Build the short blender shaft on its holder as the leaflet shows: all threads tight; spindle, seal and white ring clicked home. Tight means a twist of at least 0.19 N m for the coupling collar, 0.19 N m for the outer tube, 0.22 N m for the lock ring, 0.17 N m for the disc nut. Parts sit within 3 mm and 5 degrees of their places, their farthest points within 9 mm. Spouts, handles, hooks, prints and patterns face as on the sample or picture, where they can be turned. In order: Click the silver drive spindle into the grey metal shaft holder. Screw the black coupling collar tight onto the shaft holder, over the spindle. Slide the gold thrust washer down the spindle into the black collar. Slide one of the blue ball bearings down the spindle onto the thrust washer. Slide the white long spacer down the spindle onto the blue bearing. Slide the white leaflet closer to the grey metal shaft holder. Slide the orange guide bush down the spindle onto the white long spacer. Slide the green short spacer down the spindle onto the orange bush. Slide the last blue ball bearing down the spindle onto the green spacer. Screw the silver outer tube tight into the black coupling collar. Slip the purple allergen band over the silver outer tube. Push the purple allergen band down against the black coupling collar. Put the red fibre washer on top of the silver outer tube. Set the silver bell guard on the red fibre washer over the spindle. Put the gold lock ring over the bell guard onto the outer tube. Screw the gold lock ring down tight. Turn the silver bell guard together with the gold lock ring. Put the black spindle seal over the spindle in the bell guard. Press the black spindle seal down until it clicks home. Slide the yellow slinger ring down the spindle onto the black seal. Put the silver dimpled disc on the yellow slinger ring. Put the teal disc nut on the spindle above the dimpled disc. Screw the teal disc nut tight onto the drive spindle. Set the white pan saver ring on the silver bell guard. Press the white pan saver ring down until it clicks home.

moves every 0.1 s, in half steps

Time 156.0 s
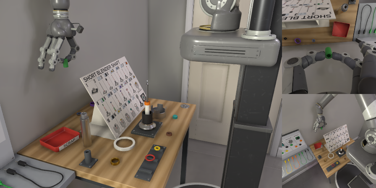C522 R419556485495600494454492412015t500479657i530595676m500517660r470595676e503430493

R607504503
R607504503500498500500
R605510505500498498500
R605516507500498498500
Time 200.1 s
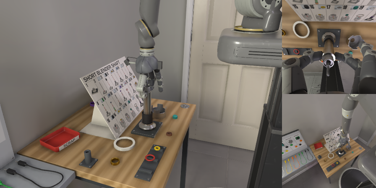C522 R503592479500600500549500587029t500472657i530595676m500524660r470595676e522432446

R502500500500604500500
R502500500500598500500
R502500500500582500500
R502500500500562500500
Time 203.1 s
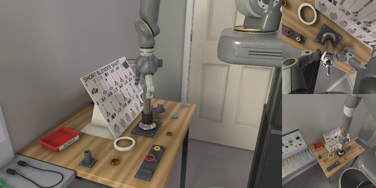C522 R503592479500600501475499597038t500468658i530624658m500530660r470624658e524429456

R500500500498392498500
R500500500500392498500r500500499
R498500500500392500500i500501499r500501499
R498500498498392500500r500501499
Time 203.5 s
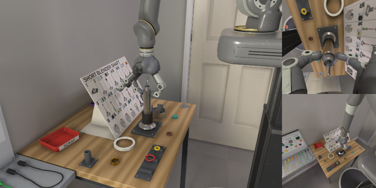C522 R503592479500600501411500546038t500468658i530624658m500530660r470623658e526428463

R500498500498392500500
R500500500500396500500
R502500498500414500500
R502500498500436500500t500504500m500495499
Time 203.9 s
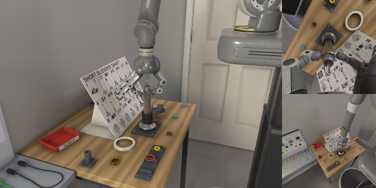C522 R503592478500600500404500470038t500468658i530625657m500530660r470625657e528428470

R500500500500466500500t500505500
Rm500495500
R500500500500500500500t500499500m500499500
Rt500501499i500498502m500495498r500498502
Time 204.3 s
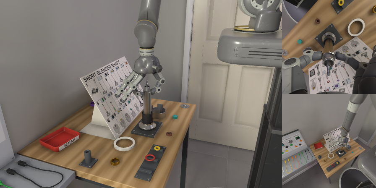C522 R503592478500600500410500456032t500471658i530625657m500526660r470624657e529428471

Rt500505497i500493506m500490495r500493506
Rt500509496m500486493
Ri500492506m500487494r500492506
Rt500509497i500492506m500487495r500492506
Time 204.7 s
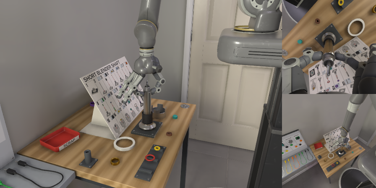C522 R503592478500600500410500456029t500472657i530617663m500524659r470616664e528428471

Ri500492506r500492506
Ri500492505m500486495r500492505
R500500500500504500500i500492505r500492505
R500500500500526500500i500492505m500486494r500492505
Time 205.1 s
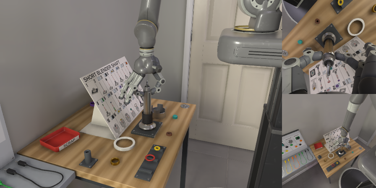C522 R503592478500600500409500459029t500472657i530607670m500524660r470607670e528428471

R500500502500552500500i500492505r500492505
R500500502500578500500i500492505r500492504
R500500502500596500500
R500500502500604500500
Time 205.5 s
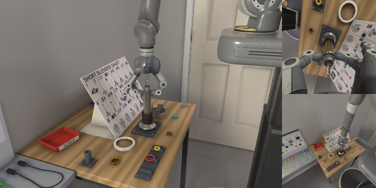C522 R503592479500600500402500522029t500472657i530599675m500524660r470598675e527428467

R500500502500604500500i500499500r500496501e489502465
R500500502500604500500
R500500502500606500500
R500500502500606500500i500498501
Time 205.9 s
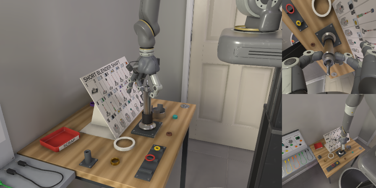C522 R503592479500600500449500586029t500472657i530598675m500524659r470594676e525429459

R500500502500604500500
R502500502500604500500
R502500502500604500500
R502500502500604500500
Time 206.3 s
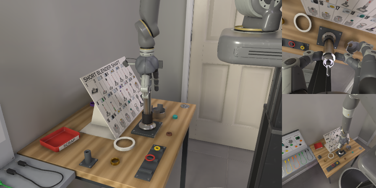C522 R503592479500600500528500596029t500472658i530596676m500524659r470594676e523431450

R502500502500604500500
R502500502500606500500
R502500500500606500500
R502500500500604500500
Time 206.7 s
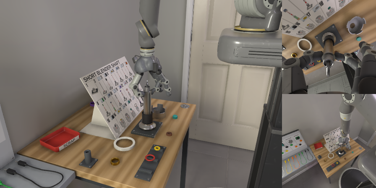C522 R503592479499600500589501545029t500472658i530596676m500524659r470594676e521434439

R502500500500600498500
R502500500500584498500
R502500500500562500500
R502500502500534500500
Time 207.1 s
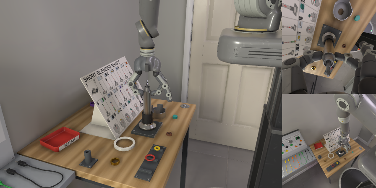C522 R503593479500600500599500489029t500472658i530596676m500524660r470594676e519439430

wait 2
Rt500507497m500490496
Rt500502499m500496499
R502498502t500499500m500501500
Rt500498500m500502500
Rt500497500m500503500
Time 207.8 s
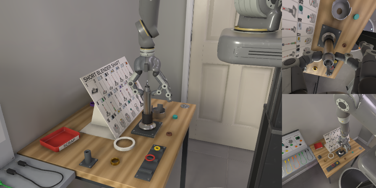C522 R503592479500600500599500488032t500470658i530596676m500526660r470594676e519439430

Rt500497500
Ri500502499m500503500r500502499
hold
Ri500503498r500504498
Rt500501500i500515491r500516492
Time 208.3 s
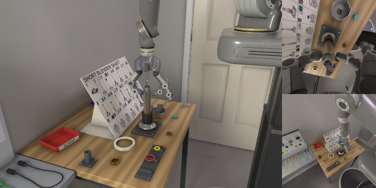C522 R504592479500600500599500488038t500468658i530598675m500529660r470596675e519439430

R500500500500496500500i500517490r500520489
R500500500500476500500t500501500i500516490r500516490
R500500500500450500500i500514490r500514490
R500500500500424500500
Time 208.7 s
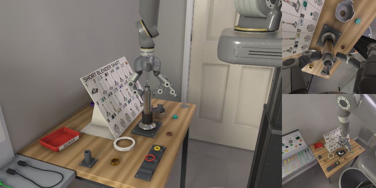C522 R504592479500600500600500508038t500468658i530616664m500529660r470616664e520437432

R500500502500406500500
R500500502500398500500e508482541
R498500502500396500500
R498500500500396500500
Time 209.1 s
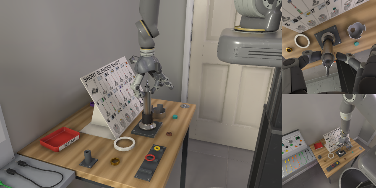C522 R503593479500600500566500575038t500468658i530622660m500529660r470622659e521434442

R500500500500396500500
R500500502500396500500i500501499
R498500502498396500500r500501499
R498500500498398500500i500501499
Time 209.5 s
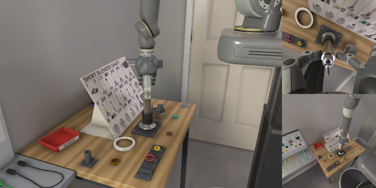C522 R503593479500600500492500600038t500468658i530622659m500529660r470622659e523430453

R500498500500398500500i500501499
R500498500500396500500
R500500498500396500500
R500500500500398500500
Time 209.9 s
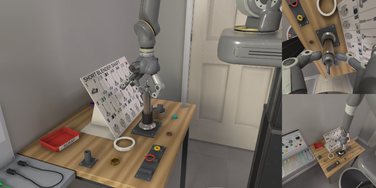C522 R503592479500600500422500563038t500468658i530623658m500529660r470623658e526429462

R500500500500402498500i500501499r500501499
R500500498500418498500
R500500498500440500500t500504500i500501499m500496500
R500500500498468500500t500505500i500501499m500495500
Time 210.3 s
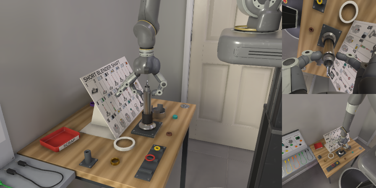C522 R503593479500600501400500504037t500469658i530624657m500529660r470624657e527428466

Rt500505500m500495500
R500500500500500500500t500499500m500495500
Rt500501499i500498501m500495498r500499501
Rt500505497i500493506m500490495r500493506
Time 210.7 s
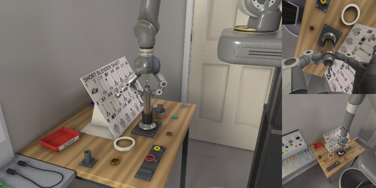C522 R503592479500600500400500499032t500470658i530624657m500525661r470624657e527428467

R500500502t500509496i500493506m500487493
Ri500492506r500492506
Rt500509497i500492506m500486494r500492506
Rt500509497i500492506r500492506
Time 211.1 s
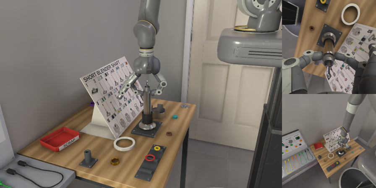C522 R503593479500600500400500500029t500472657i530615665m500524659r470615665e527428467

Ri500492505r500492505
Ri500492505r500492505
Ri500492505r500492505
R500500500500512500500i500492505r500492505
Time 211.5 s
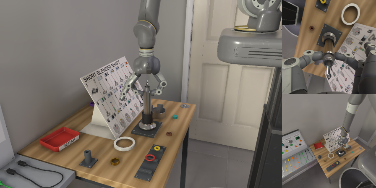C522 R503593479500600500400500500029t500472658i530606671m500524660r470606671e527428467

R500500500500534500500i500492504r500492504
R500500502500560500500
R500500502500584500500i500495502
R500500502500596500500i500496502r500496502
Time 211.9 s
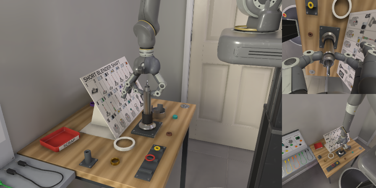C522 R503593479500600500409500542029t500472658i530597675m500524660r470598675e526429464

R500500502500600500500
R500500502500600500500
R500500502500598500500e490506459
R500500502500598500500
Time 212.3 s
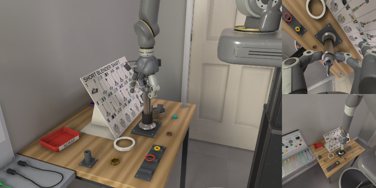C522 R503593479500600500464500593029t500472658i530594676m500524659r470595677e524430457

R502500502502598500500
R502500502502598500500
R502500502500598500500
R502500502500598500500
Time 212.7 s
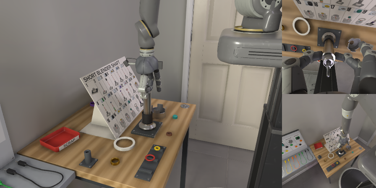C522 R503593479500600500539500592029t500472658i530594676m500524660r470594677e522432447

R502500502500600500500
R502500502500600500500
R502500500500598500500
R502500500502598500500
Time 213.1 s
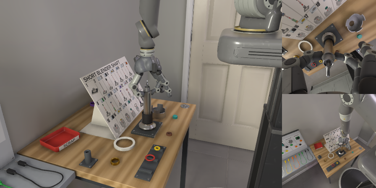C522 R503593479500600500592501538029t500472658i530594676m500524660r470594677e520436436

R502500502502598498500
R502500502500588498500
R502500500500570500500
R502500502500546500500
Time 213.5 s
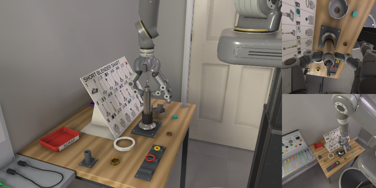C522 R503593478500600500596500473029t500472658i530594676m500524660r470594677e519441427

hold
R502500502500502500500
hold
hold
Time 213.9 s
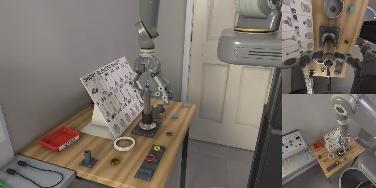C522 R503593478500600500594500465029t500472658i530594676m500524660r470594677e519441426

Rt500505498m500493497
R502498502t500501500m500499500
Rt500498500m500501500
Rt500497500m500502500
Rt500496499m500503499
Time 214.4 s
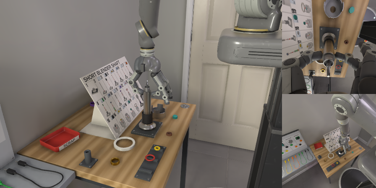C522 R503593479500600500594500465034t500470658i530594676m500526660r470594677e519441426

hold
Rt500498500i500502499m500503500r500502499
Rt500500501i500515492r500516491
R500500498500486500500i500517491r500519489
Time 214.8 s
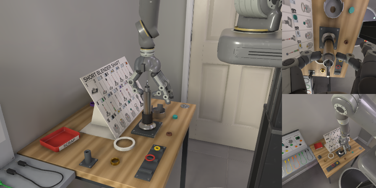C522 R504593479500600500594500467039t500468658i530602673m500529660r470602673e519441426

R500500500500462500500t500501500i500520488r500519488
R500500502500436500500i500516489r500515489
R500500502500412500500i500513490r500512491
R500500502500398500500i500508493
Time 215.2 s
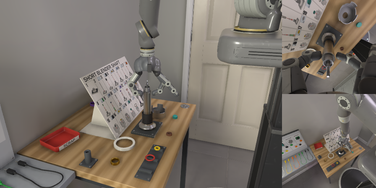C522 R503593479500600500598500521038t500468658i530621660m500529660r470622660e520438432

R500500502500394500500r500505496
R500500502500392500500i500502498
R500500502500392498500
R500500500500392498500
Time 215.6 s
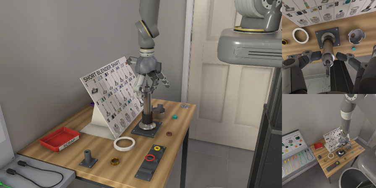C522 R503593479500600501549499587038t500468658i530624657m500529660r470624657e521433443

R500500500498392500500
R498498502498392500500
R498498502500392500500
R498500498500392500500
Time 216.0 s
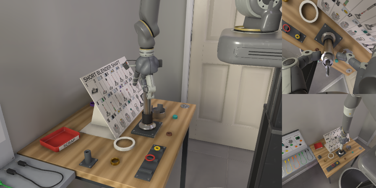C522 R503593479500600501468499595038t500468658i530624657m500529660r470624657e524430454

R500500500498392500500
R500500500498402500500
R500500500500422500500
R500500498500448500500t500505500m500495500
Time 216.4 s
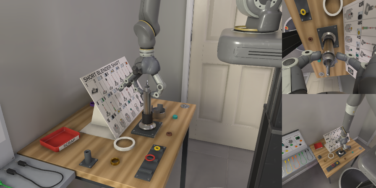C522 R503593479500600500415500553038t500468658i530624657m500529660r470624657e526429462

R500500500500478500500
Rm500495500
Rt500499500m500495500
R498500500t500501499i500499501m500495498r500499501
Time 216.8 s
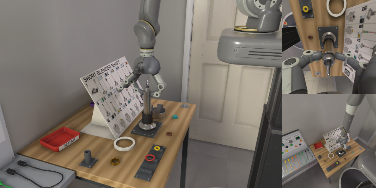C522 R503593479500600500412500548032t500470658i530624657m500525661r470625657e526429463

Rt500505497i500493506m500491495r500495505
R500500500t500510496m500487493r500493506
Rt500509496i500492506r500491507
Rt500510496i500492506m500487494r500491507
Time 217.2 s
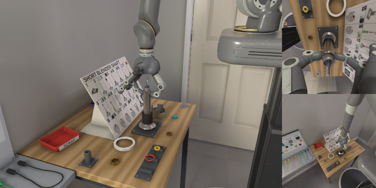C522 R503593479500600500413500549029t500471657i530616664m500524659r470614666e526429463

Ri500492506r500494505
Ri500492505r500497502
Ri500492505m500486494
Ri500492505r500498501
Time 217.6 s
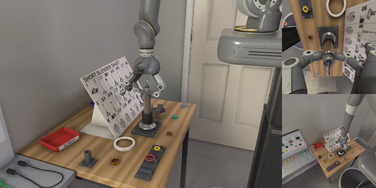C522 R503593479500600500413500549029t500472657i530607670m500524659r470609670e526429463

R500498500500510500500t500513495i500492505m500481491r500497501
R500498500500532500500t500515493i500492504m500477488r500497502
R500498502500556500500t500516493m500476488r500495503
R500498502500580500500i500496502r500494503
